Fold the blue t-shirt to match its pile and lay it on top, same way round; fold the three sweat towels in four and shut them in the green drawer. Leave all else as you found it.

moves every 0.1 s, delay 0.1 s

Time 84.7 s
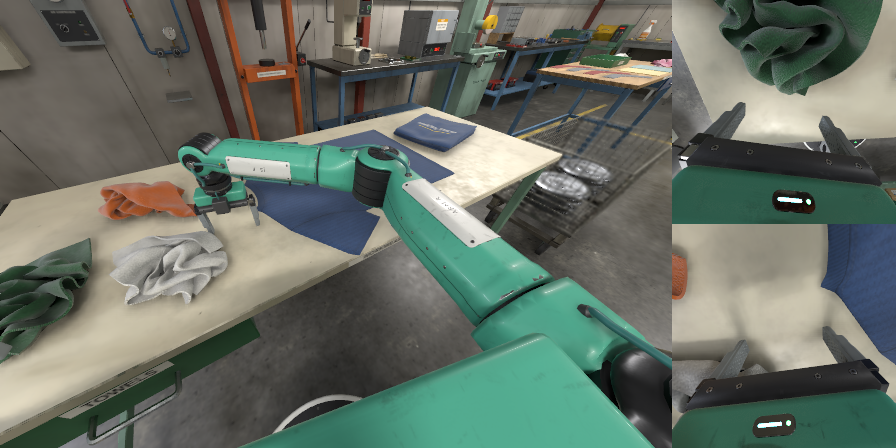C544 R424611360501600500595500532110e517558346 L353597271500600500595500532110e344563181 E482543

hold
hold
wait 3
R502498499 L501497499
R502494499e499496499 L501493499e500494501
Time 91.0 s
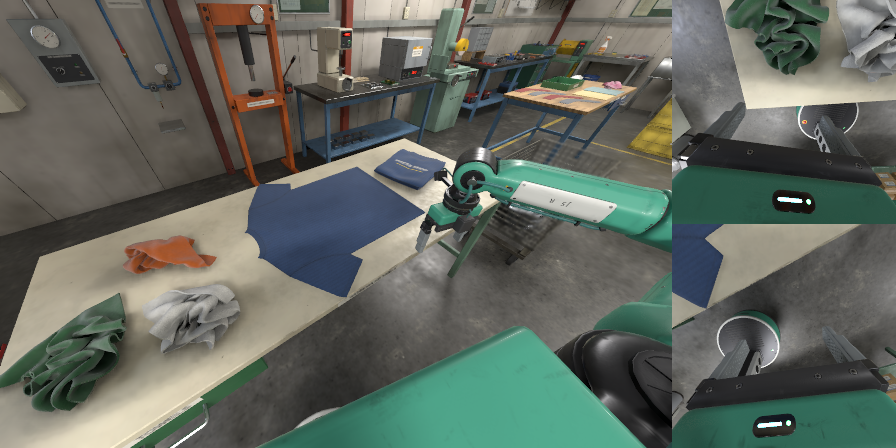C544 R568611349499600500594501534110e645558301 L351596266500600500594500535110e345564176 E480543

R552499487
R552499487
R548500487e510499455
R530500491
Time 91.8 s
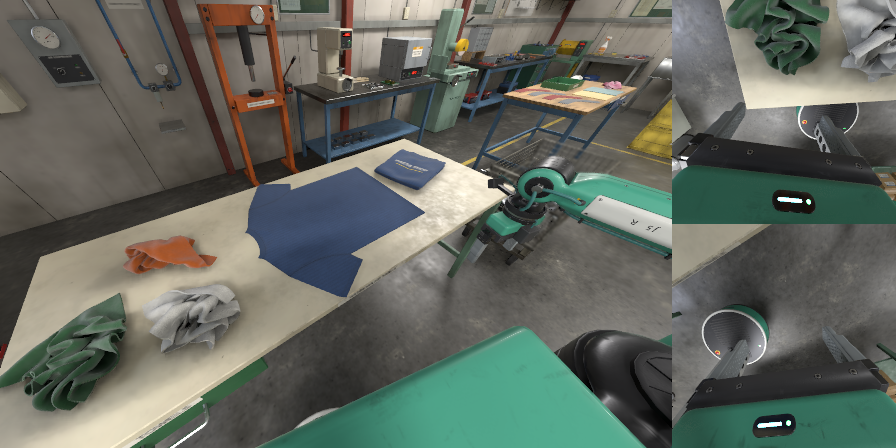C544 R595611343499600500594501534110e654557270 L351597267500600500594500535110e345563176 E480543

hold
B501498500
B503494502
B506487504
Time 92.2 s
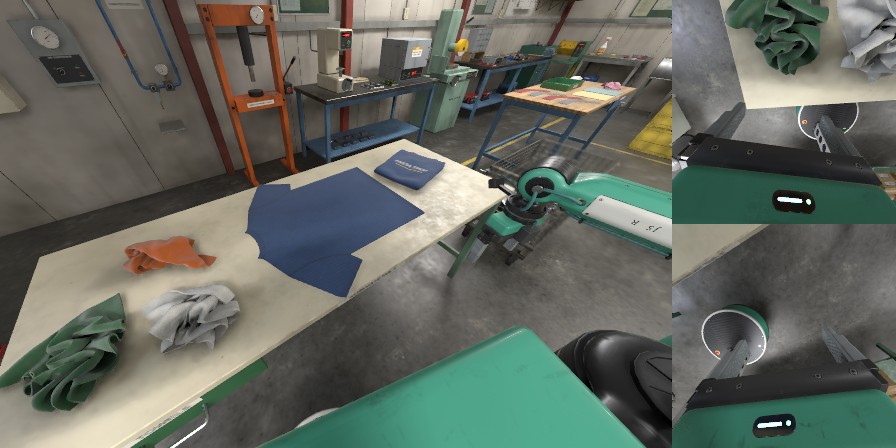C543 R596611343500600500594500534110e654557271 L351597267500600500594500535110e345563177 E480543

B509480505
B512473507
B515467509
B517462510
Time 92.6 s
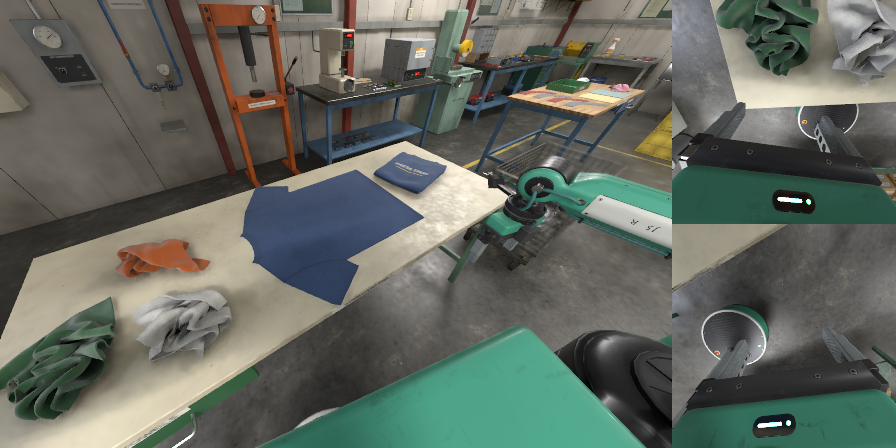C543 R596611343500600500594500534110e653557269 L351597267500600500594500535110e344563176 E480543

B520457511
B522451513
R501500500 B524447514
B526444514
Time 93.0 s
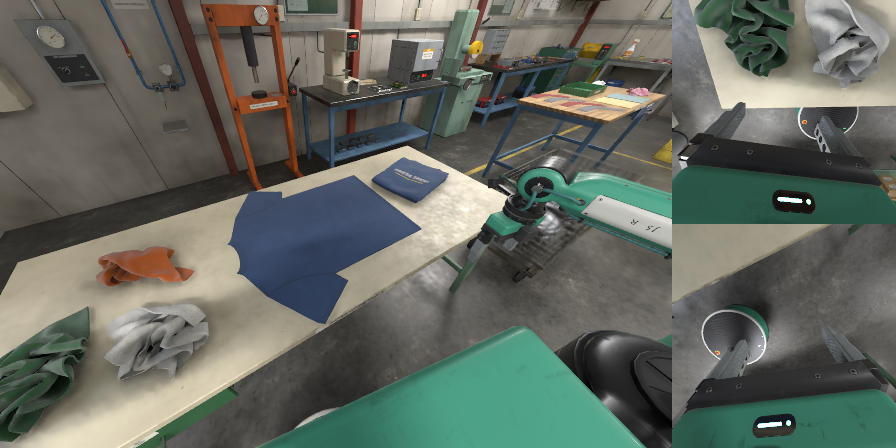C543 R596611343500600500594500534110e653557268 L351597267500600500594500535110e343563176 E480543

B528441515
B529438516
B529437517
B529436517
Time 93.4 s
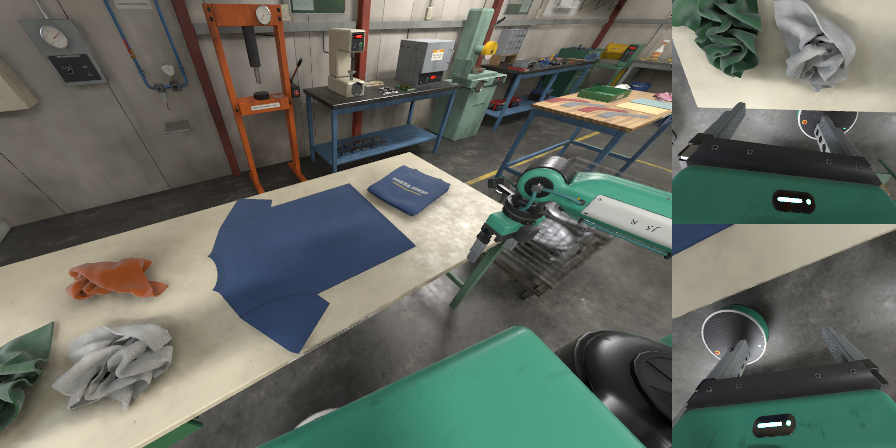C544 R595611343500600500594500534110e652557267 L351597267500600500594500535110e342563175 E480543

B529437517
B529437516
B528439516
B527441516
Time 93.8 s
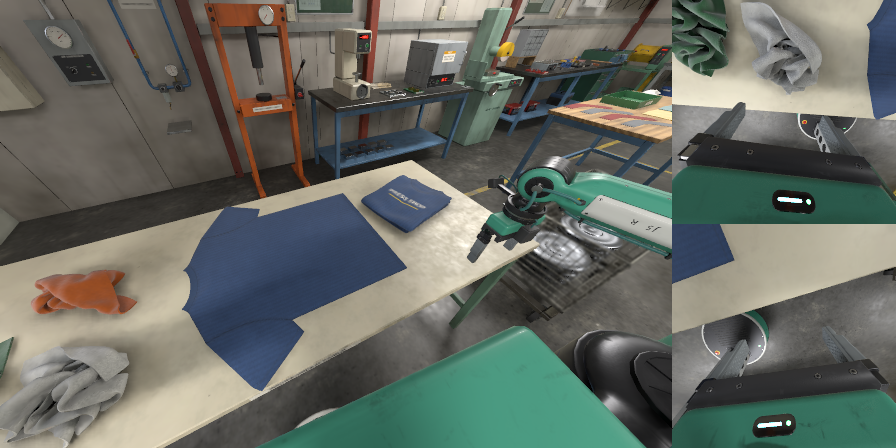C544 R595611343499600500594501534110e652557267 L351597266500600500594500535110e342563175 E480543

B526444515
B524447514
B522452512
B520456511
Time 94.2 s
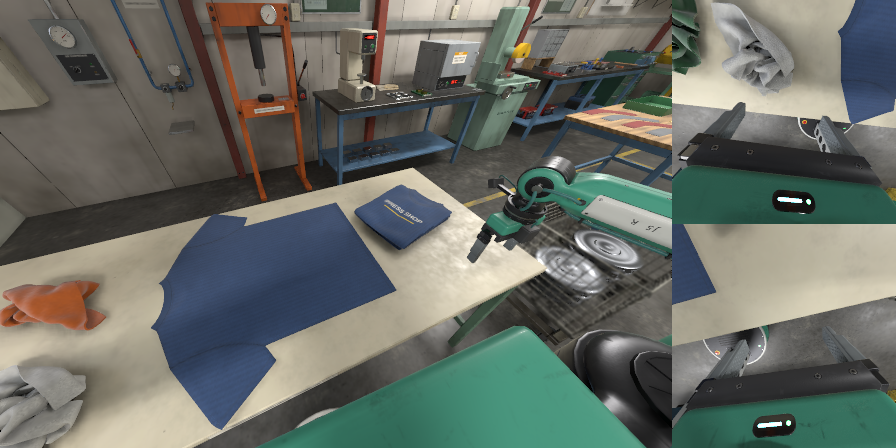C544 R595611343499600500594501534110e652557267 L351596266500600500594500535110e342563175 E480543

B518462510
B515467509
B512474507
B509481505
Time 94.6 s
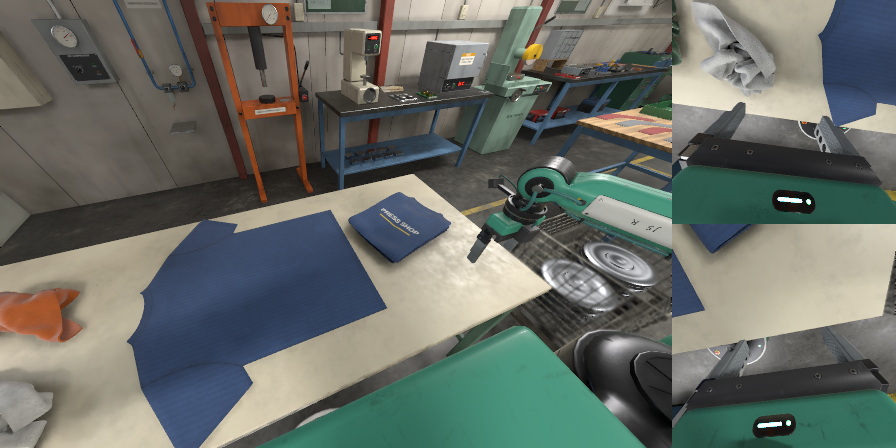C544 R595612343499600500594501534110e654557270 L351596266500600500594500535110e344563175 E480543

B506487503
B502494502
hold
hold
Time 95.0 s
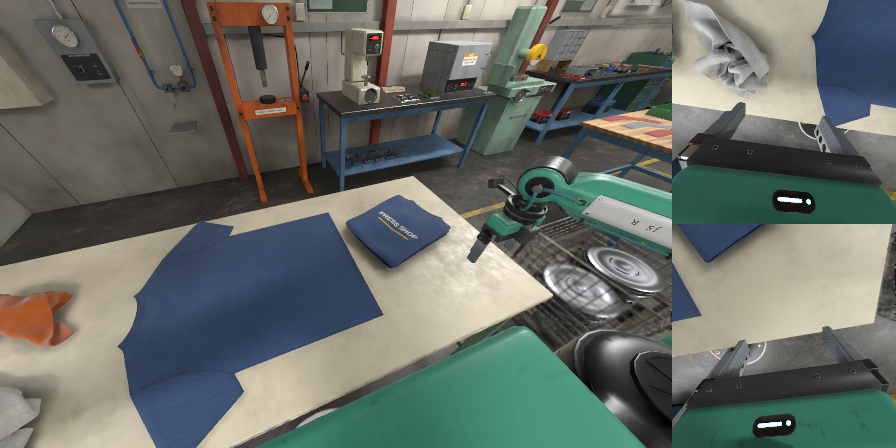C544 R595611343499600500594501534110e654557270 L351596266500600500594500535110e344564176 E480543

hold
hold
hold
hold
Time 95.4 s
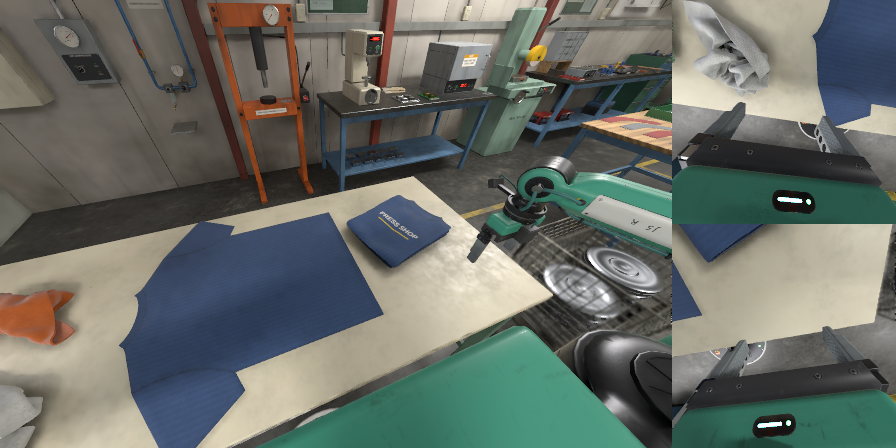C544 R595611343499600500594500534110e654557271 L351597267500600500594500535110e345563176 E480543

hold
hold
E512505
E535517
E558529
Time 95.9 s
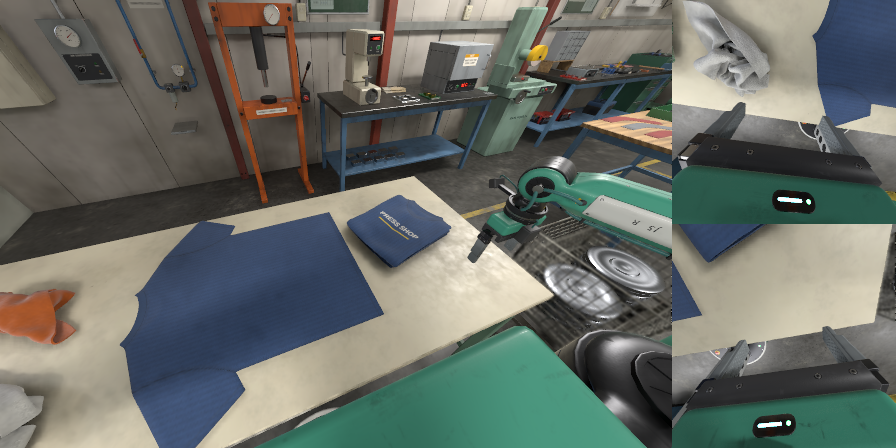C544 R597611342499600500594500533110e655557269 L352597268500600500594500534110e344563178 E481543

E566533
E552526
hold
hold
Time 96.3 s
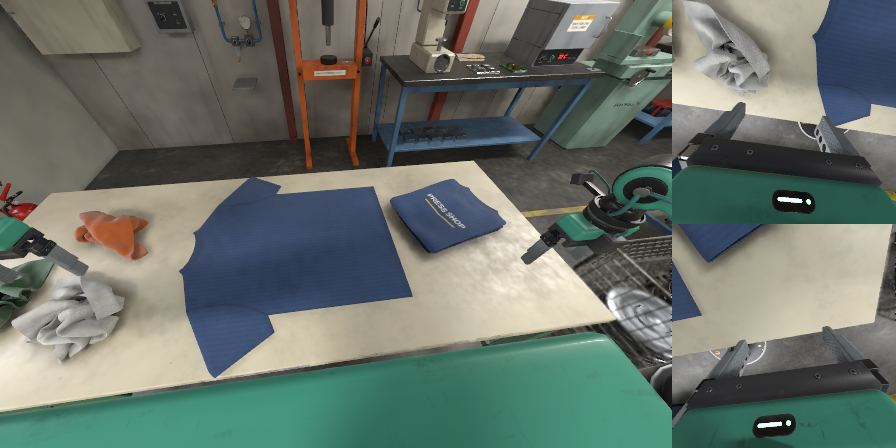C551 R621609316500600500600500509110e659554231 L365594304500600500600500510110e336561218 E495550

hold
hold
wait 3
R500497499 L500496499
R500490499e500491501 L500490499e500490501
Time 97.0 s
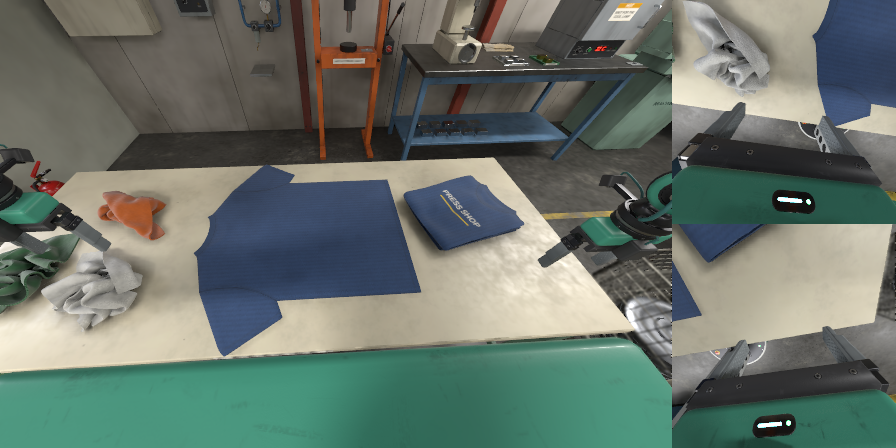C552 R624609311500600500600500505110e659554225 L368594310500600500600500505110e336561226 E497552

R500482499e500482501 L500482499e500482500
R500476499e500478501 L500476499e500478501
R500474499e500479501 L500474499e500478501
R500474499e500478501 L500475499e500477501
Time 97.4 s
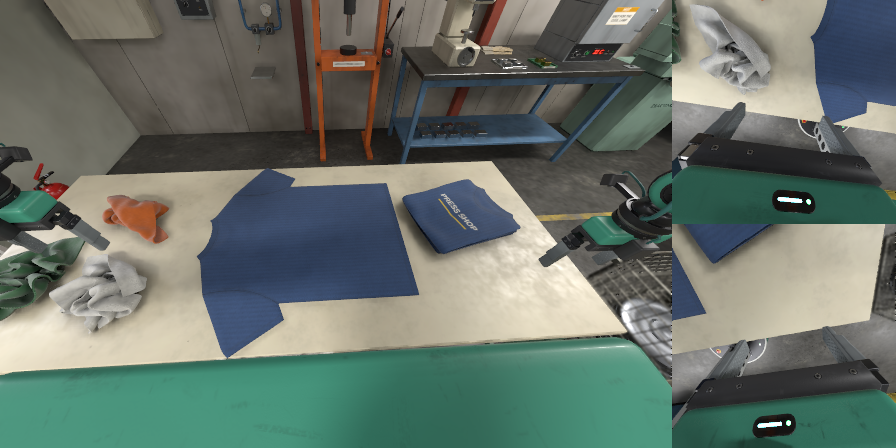C552 R624608311500600500600500505110e659554225 L368593310500600500600500505110e336561226 E497552

R500478499e500478501 L500478499e500477500
R500478499e500478501 L500478499e500477500
R500478499e500477501 L500478499e500477500
R500482499e500477501 L500482499e500478499
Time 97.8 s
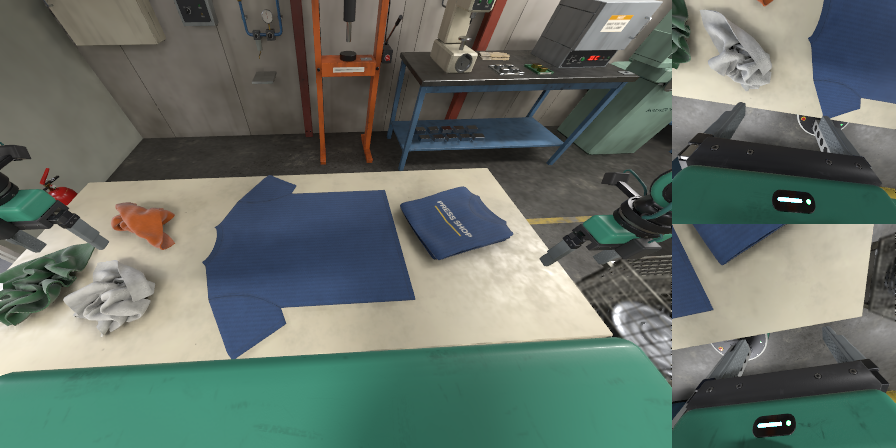C552 R624607311500600500600500505110e659554225 L368592310500600500600500505110e336561226 E497552

R500490499e500484500 L500490498e500485499
hold
hold
L500498500
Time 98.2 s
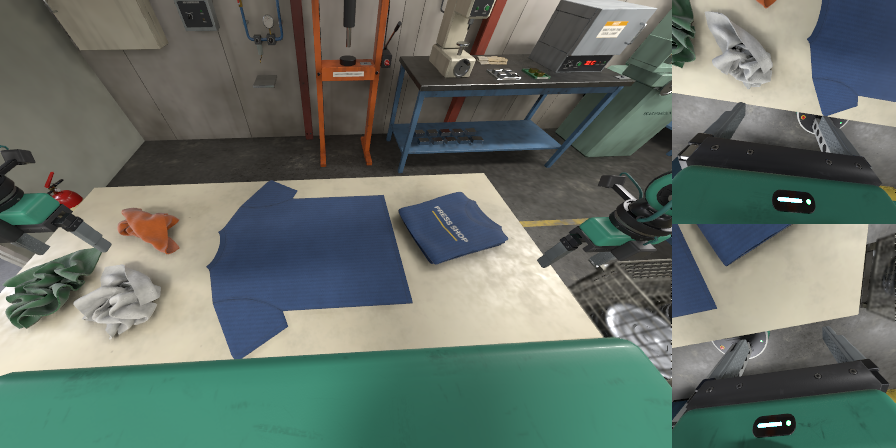C552 R624609311499600500600501505110e659554225 L368594310500600500600500505110e336561226 E497552

hold
hold
hold
L500500498
L500502498500501500500
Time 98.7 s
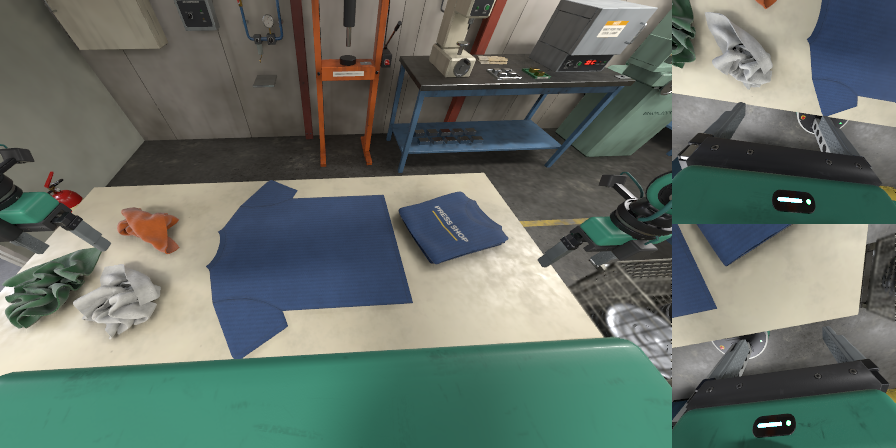C552 R624609311500600500600500505110e659554225 L368594310500600500600500505110e336561226 E497552

L501505498
L501507498500501500500
L501509498499502500500
L502511498499503500500e501506501
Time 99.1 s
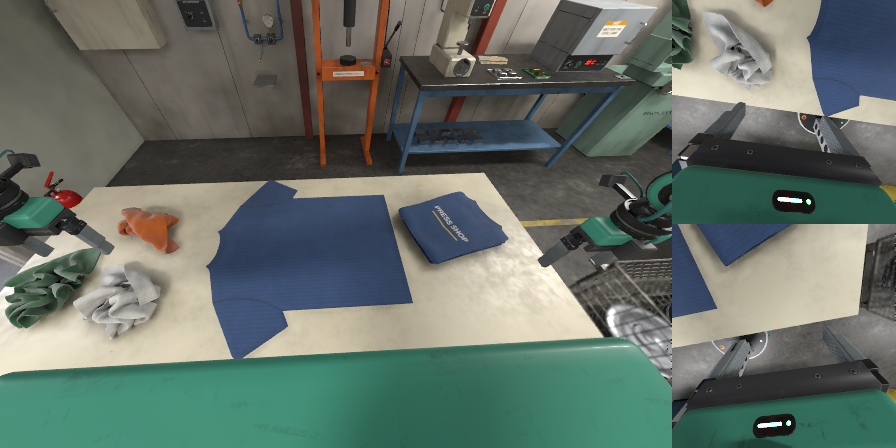C552 R624609311500600500600500505110e659554225 L369597310500600500600500504110e336561225 E497552

L502513498500503501500e501509501
L503514498500504501500e501508501
L504517496499505500500e501506501
L505518496499505499500e501507500
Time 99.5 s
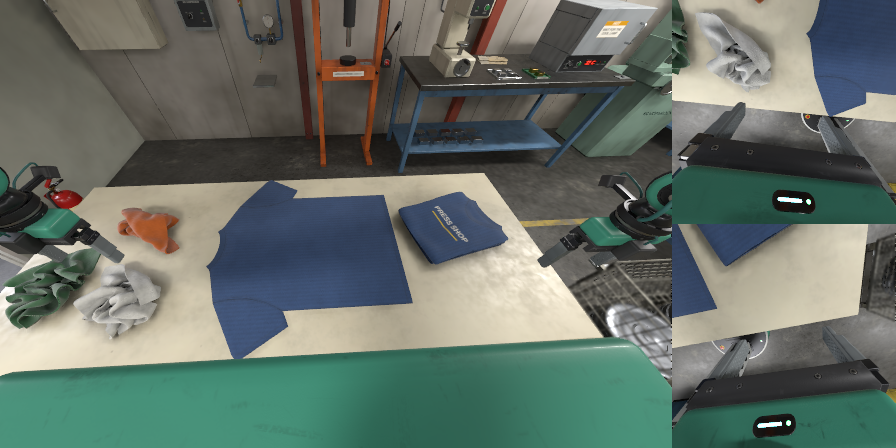C552 R624609311500600500600500505110e659554225 L370603309499600498600501498110e336564225 E497552

L506520497499505500500e501509501
L508521497499506500500e501509502
L510523497499508499500e501510502
L512524497500508499500e502511503
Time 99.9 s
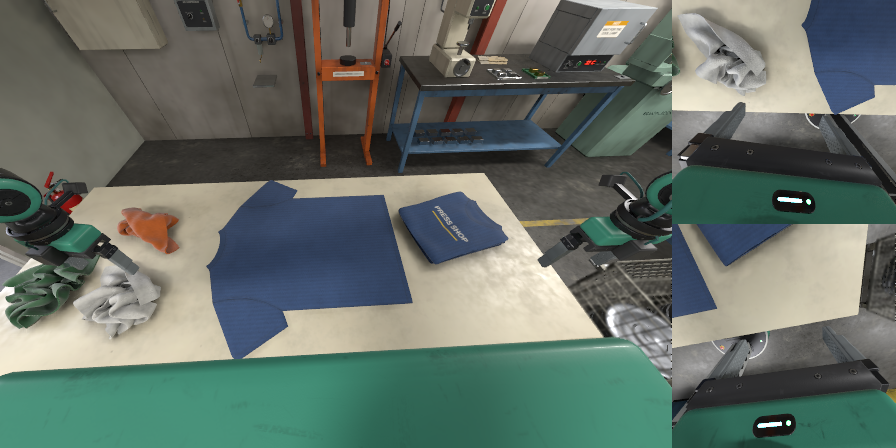C552 R624609311500600500600500505110e659554225 L373613308500600496599500489110e336568225 E497552

L514524497500509499500e502512504
L516525496500510499500e503513506
L518525497500510499500e502513506
L520524497500511499500e502513507
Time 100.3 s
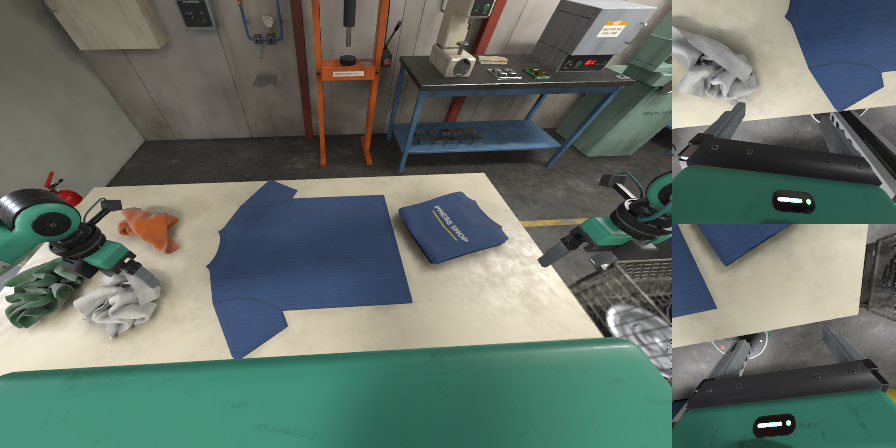C552 R624609311500600500600500505110e659554225 L381626308500600496596498473110e337575228 E497552

L522524497500512499500e502512509
L524524497500513498500e503513511
L526523496500514498500e503514511
L527522496501514498500e503512512
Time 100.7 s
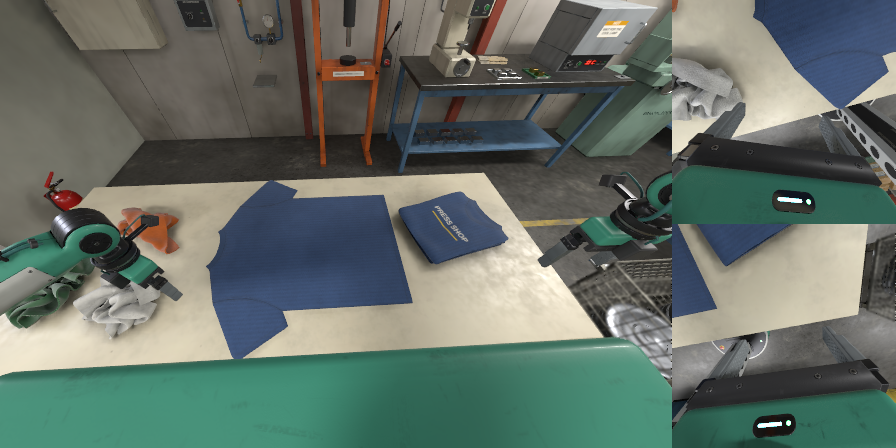C552 R624609311500600500600500505110e659554225 L390635307501600495590497456110e338579231 E497552

L527521496501515498500e503510513
L527519495501515499500e503510514
L528518495501515499500e503509516
L528517494501516498500e503508516
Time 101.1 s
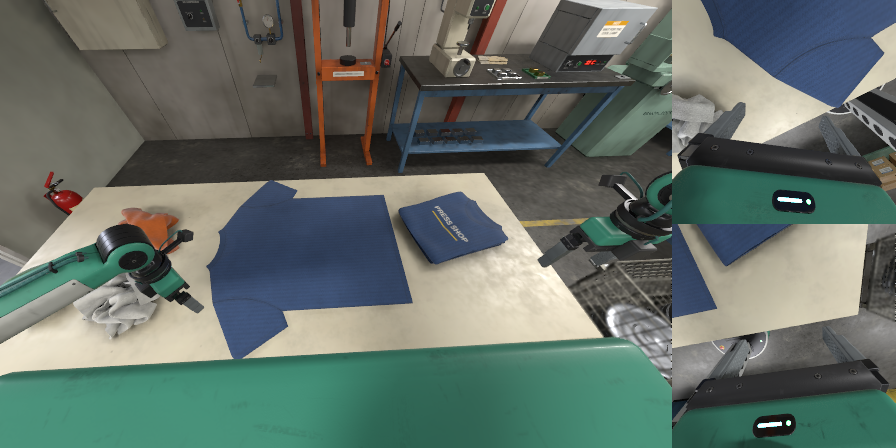C552 R624609311500600500600500505110e659554225 L402645305502600496577496437110e339584237 E497552

L527515493501516498500e503505517
L525514492501516499500e503504517
L524512492501516499500e503503518
L522511491501515499500e503502517
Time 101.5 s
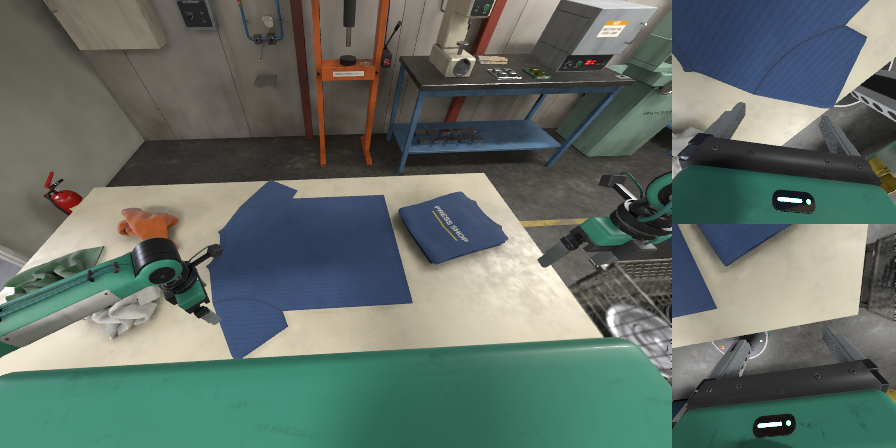C552 R624609311500600500600500505110e659554225 L414652303502600497559496420110e341587244 E497552

L520509491502515500500e503501517
L518508490501514500500e502500516
L516508490501513500500e502499515
L514507491501513500500e502498515
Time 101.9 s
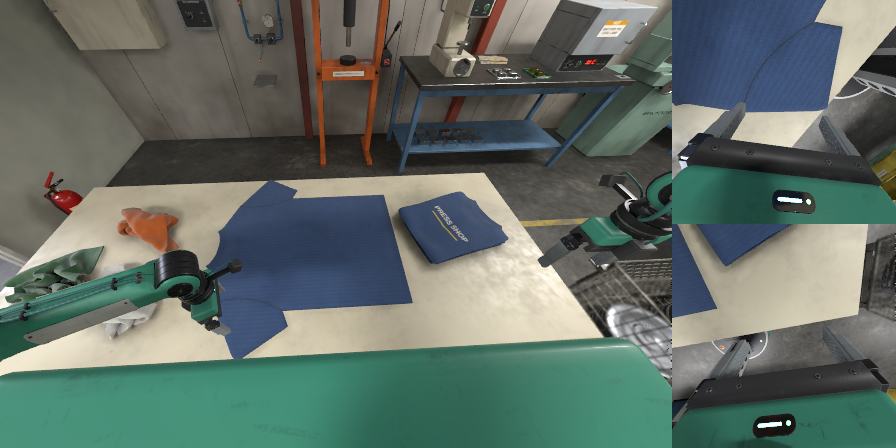C552 R624609311500600500600500505110e659554225 L423656299502600499538498407110e342587253 E497552

L511506491501512500500e502497514
L509505491501511500500e502497512
L508504491500511500500e502496512
L507503492500509500500e502496511
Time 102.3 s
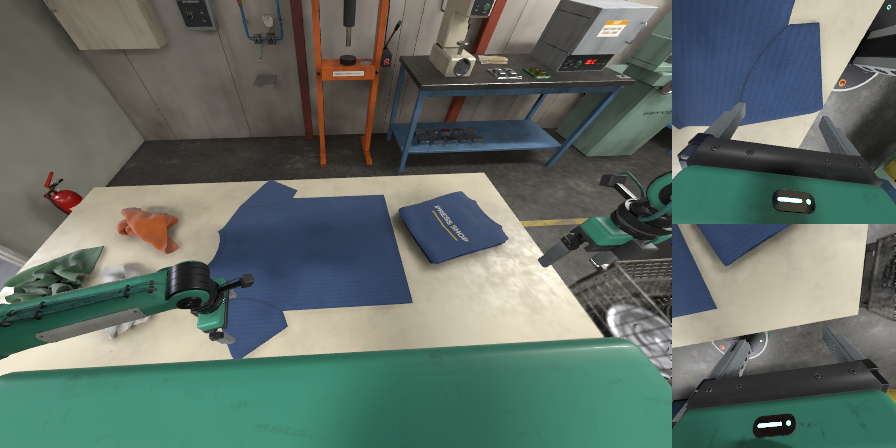C552 R624608311500600500600500505110e659554225 L427659296501600499522499403110e343586258 E497552

L505503493501508500500e502497509
L503503494501507500500e502496508
L502502494500506501500e502497508
L502501495500504501500e502498507
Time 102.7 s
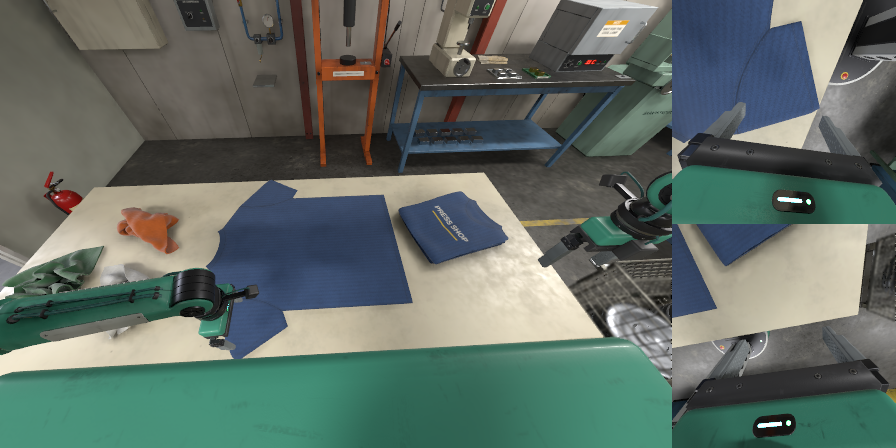C552 R624609311499600500600501505110e659554225 L429660293500600500510500401110e344585262 E497552

L501501496500503500500
hold
L500500498
hold
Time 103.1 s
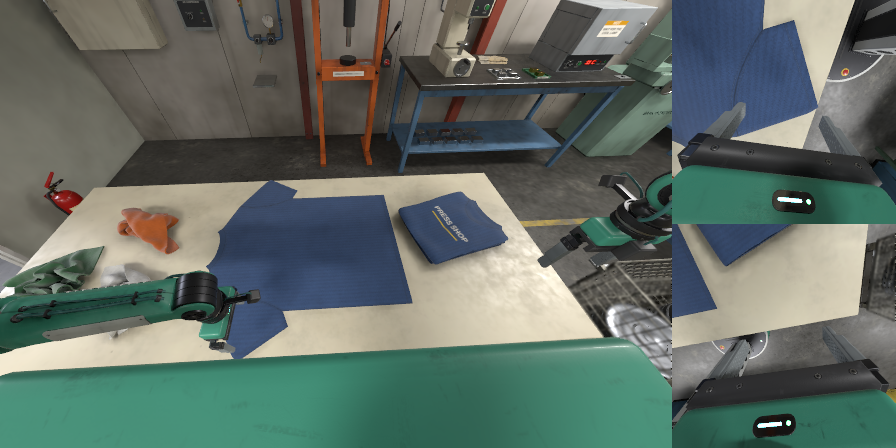C552 R624609311499600500600501505110e659554225 L430661292500600500507500400110e344584263 E497552

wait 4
L499499498
hold
hold
R497501499500500500460 L499500499500501500460
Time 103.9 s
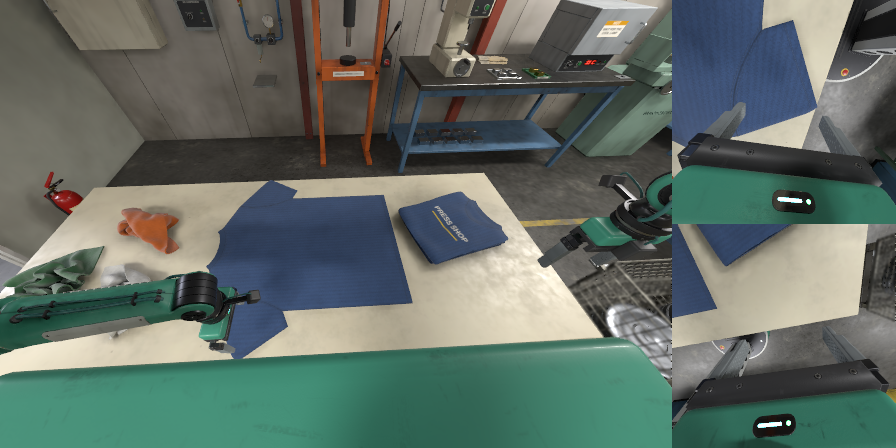C552 R624609311499600500600501505110e659554225 L430661292500600500507500400110e344584263 E497552

R483512500501500500460 L499501498500501500460
R468524501503500500460 L500503497500500500460
R461530502504500500468 L500504496500500500460
R460530502504500500500 L500504496
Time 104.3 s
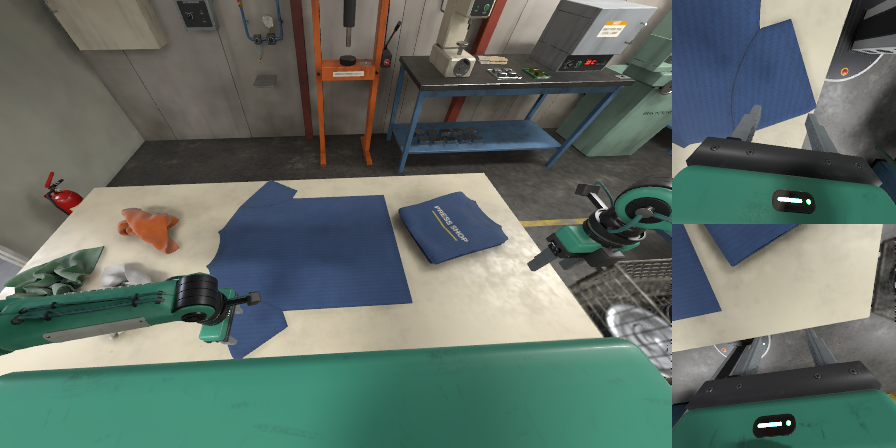C552 R613618312500600503600500505050e660554230 L430662291500600500506500400046e344585263 E497552

R460529502503499500500 L500504497
R460530502503499500500 L500504497
R461530503504500501500 L500503496
R462529502504500501500 L499503496
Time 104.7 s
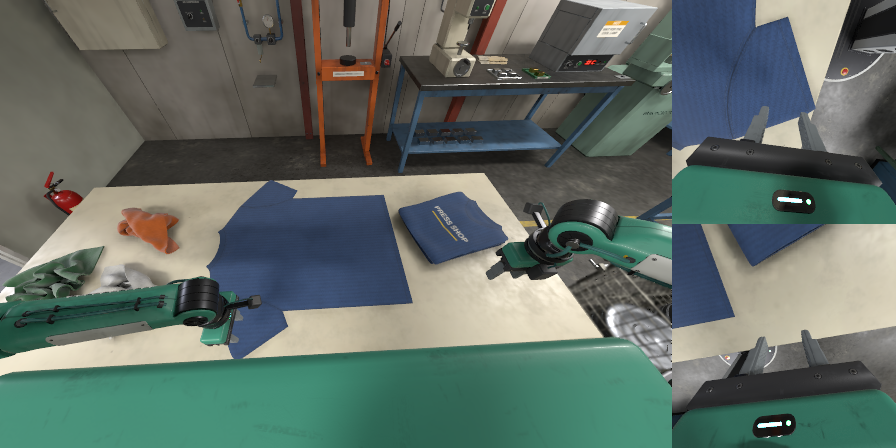C552 R597630313500600508600500506050e660555241 L430664290500600500506500400045e344586263 E497552

R461529501503500500500 L499504496
R461529502503500500500 L500504496
R461529503504499501500 L500504496
R461530502504499501500e485519549 L500504496
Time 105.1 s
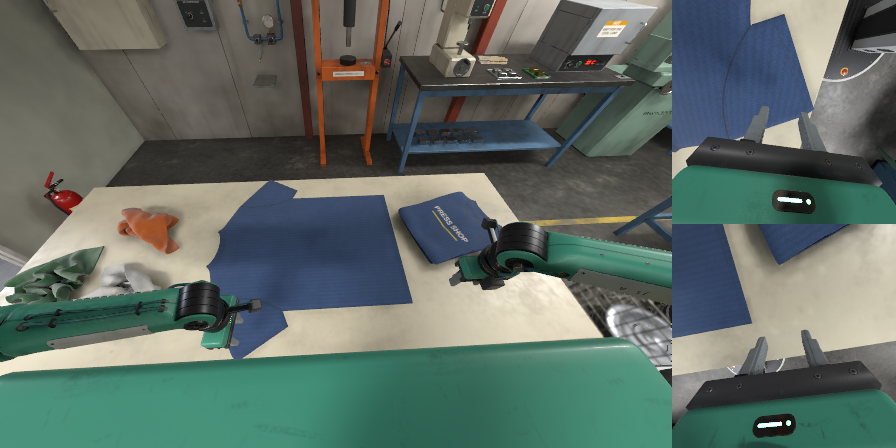C552 R578645314499599513600500506050e657563265 L430666288500600500506500400045e345586262 E497552

R461530501503500500500 L500503496
R462529502503500500500 L500503497
R462529502503500500500 L500504496
R463529502503500500500 L500505495
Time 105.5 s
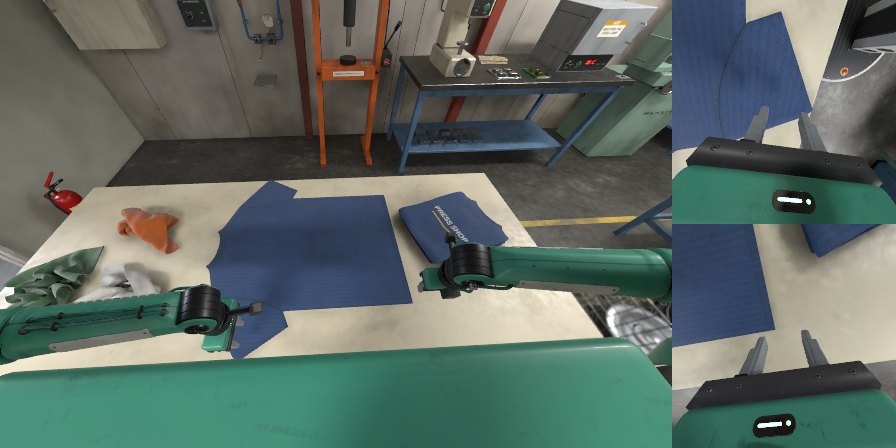C552 R561659315499598518600500506050e647575286 L430668287500600500506500400045e345587261 E497552

R473529501 L500510492
R483530501 L501516489
R489530501 L501519486
R490528500 L501517487
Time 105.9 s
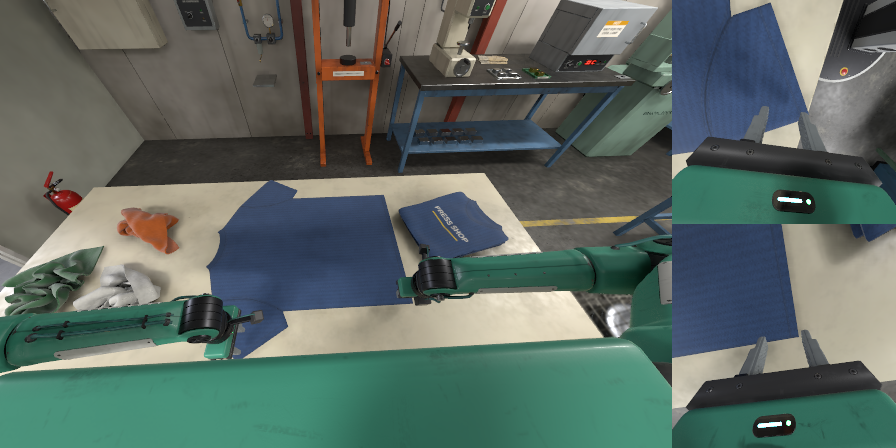C552 R552671316499598519600499506050e640583294 L430673284500600500506500400045e345589260 E497552

R494516500 L501510492
hold
R500499499501500500500
hold
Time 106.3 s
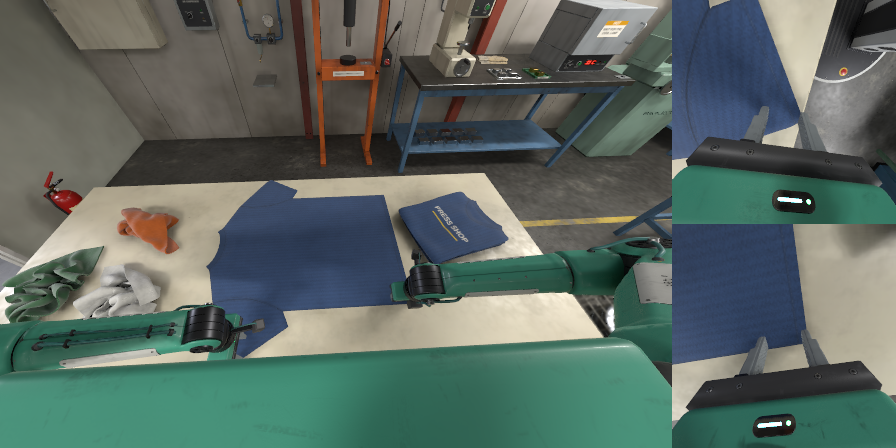C552 R550677316499598519600500506050e636589296 L431677281500600500506500400045e346592259 E497552

hold
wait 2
R501499499
hold
hold
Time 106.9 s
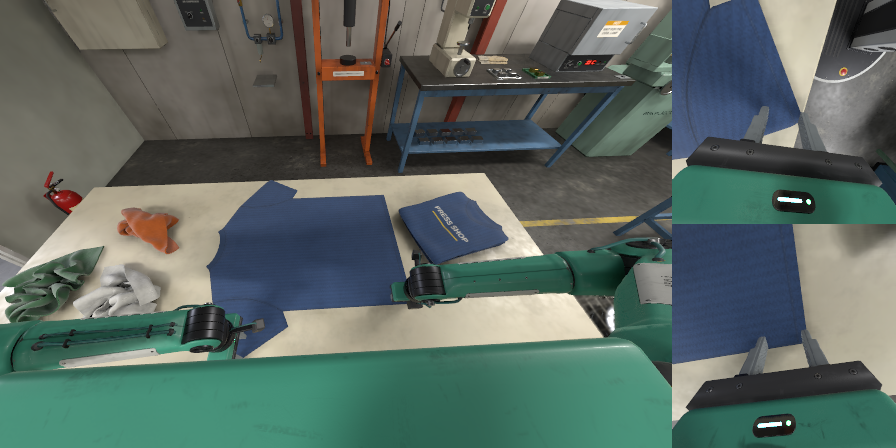C552 R550677316499598520600500506050e637589296 L431677281500600500506500400045e346591259 E497552

hold
R500501499 L500502500
R500503499 L500505500
R500504499 L500505500
R501504499 L500505500
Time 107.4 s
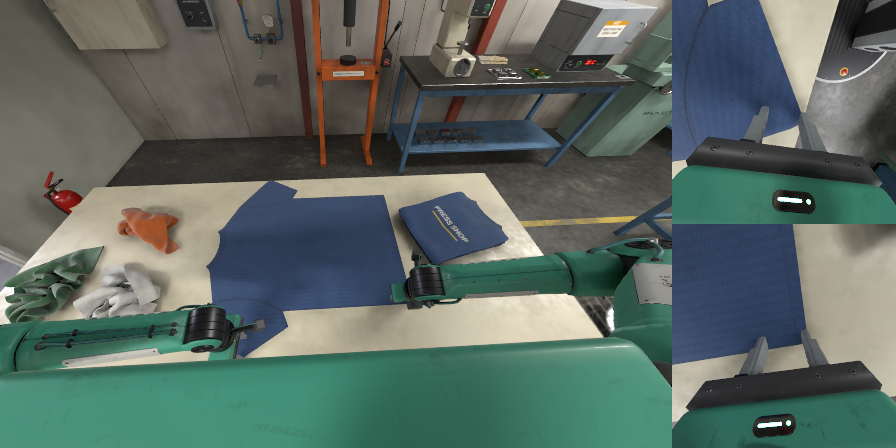C552 R550678316499598520600500506050e636589296 L430679281500600500506500400045e346592259 E497552

R501504499 L500505500
R500504499 L500505500
hold
hold
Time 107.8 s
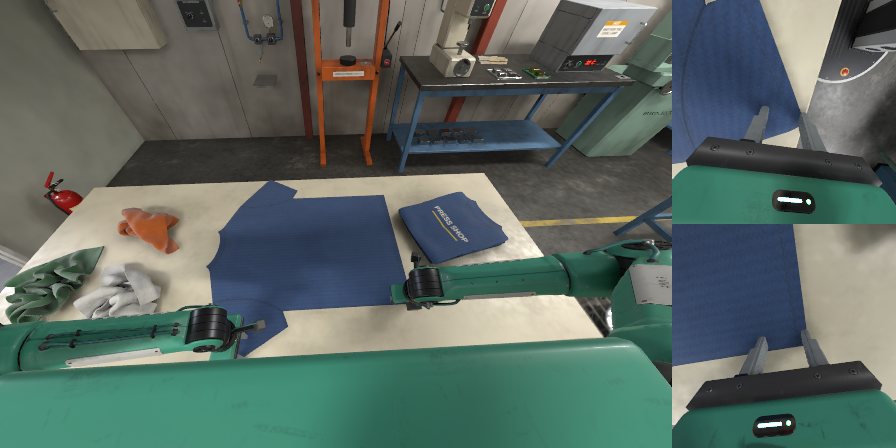C552 R550680316499598520600500506050e636590296 L430680282500600500506500400045e346593260 E497552

R500500500
hold
R500500499500500500497 L500504500500500500497
R500500499500500500508 L500504501
R499500499500500500497 L500504502
L500504502500500500497
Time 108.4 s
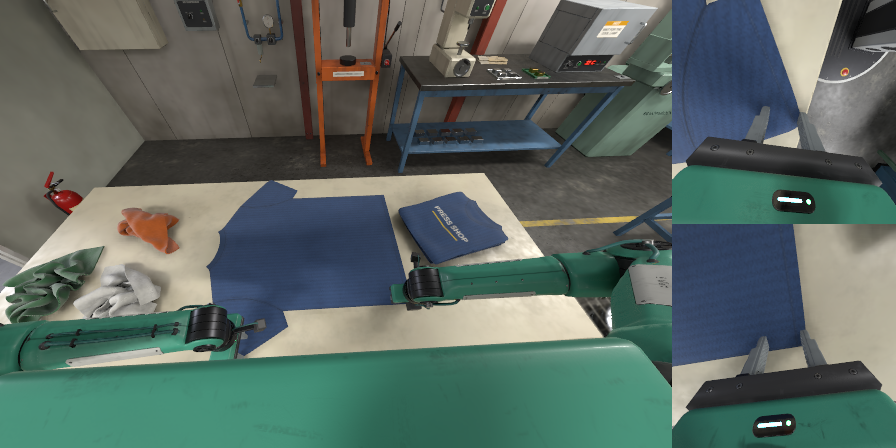C552 R550680316499598520600500506048e636590296 L430680282500600500506500400042e346593260 E497552

R499500500500500500497 L500503503e501500505
L499503503501500500497e501499505
R499500500500500500497 L499503503
L499503503500500500497
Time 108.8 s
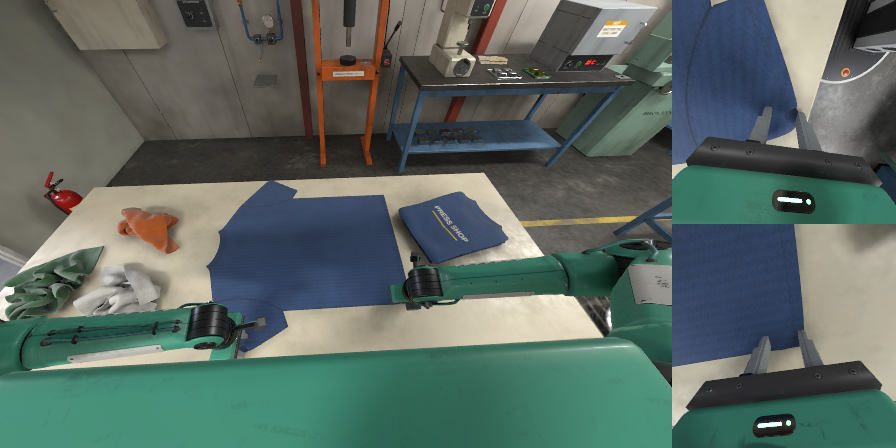C552 R550680317499598520600500506042e636590297 L430680283500600500506500400036e346592261 E497552

R499500499500500500497 L499503504
L499503504500500500497
R499500499500500500497 L499503503
L500502503500499501497
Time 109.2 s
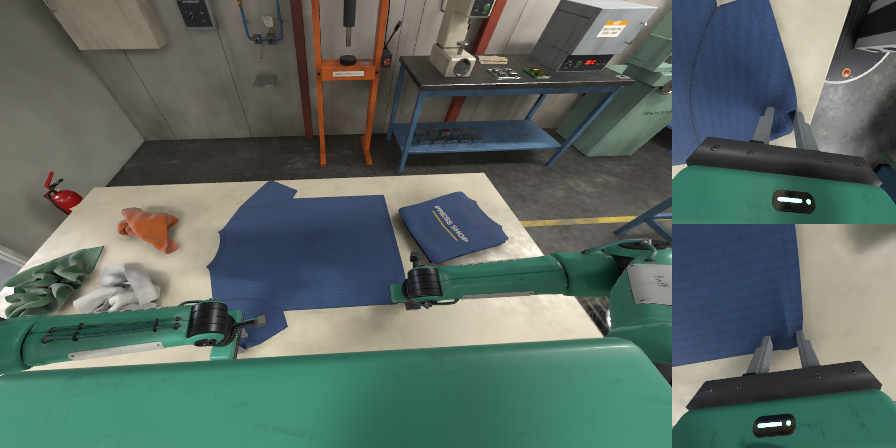C552 R550680317499598520600499506036e635590297 L430680285501600500505500400030e346592262 E497552

R499500499500500501497 L500502503
Re499497503 L499502503501500500497
R500500499500500500497 L499502503
L499502501500500500497
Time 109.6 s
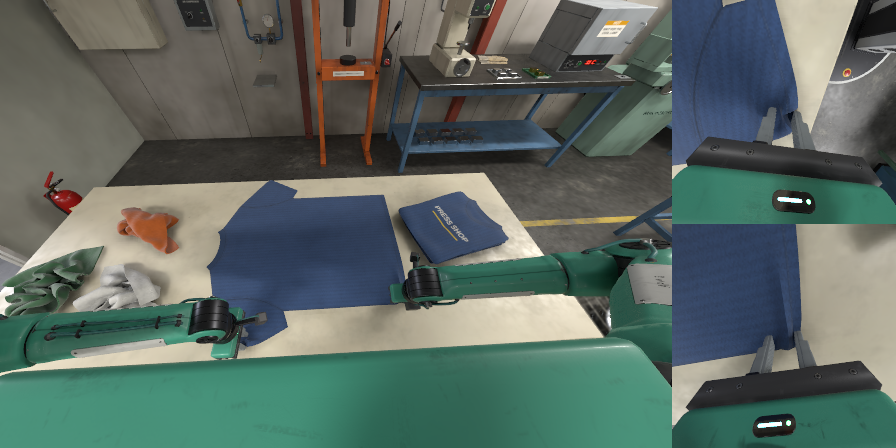C552 R549680316499598520600500506030e635590297 L430679286500600500506500400024e347592262 E497552

R499500500500500500497
L500502500500500500497
R500500499500500500497
L500502499500500500497
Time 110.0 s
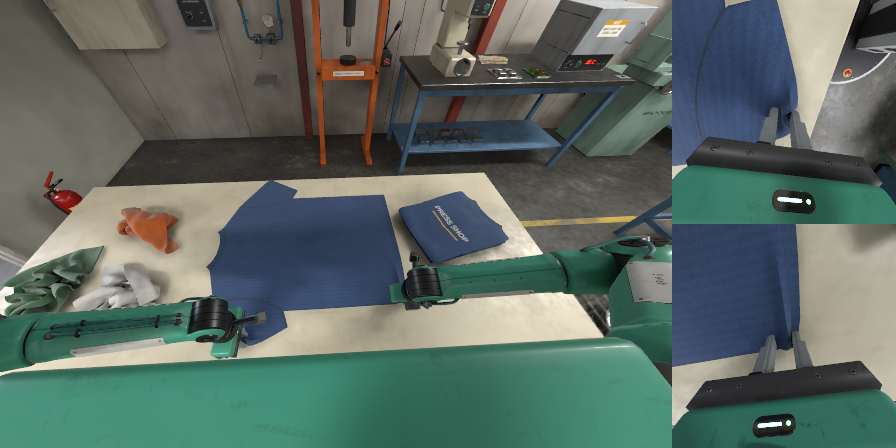C552 R549680316499598520600500506022e635590298 L430679286500600500506500400018e347592262 E497552

R500500499500500500497
L500502499500500501497
R500500500500500500497
L499502499500500500497
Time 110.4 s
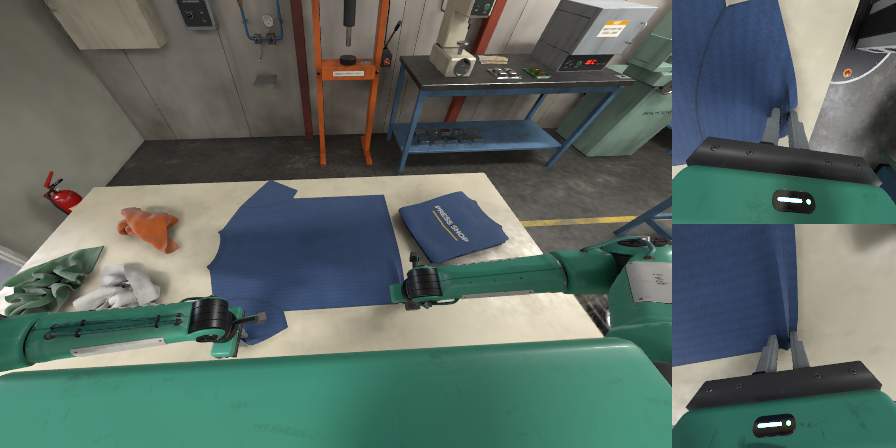C552 R549680316499598520600500506019e635590298 L430679286500600500506500400013e347592262 E497552

R500500499501500500497
L500502499500500500497
R500500499500500500497
L500502499500500500497
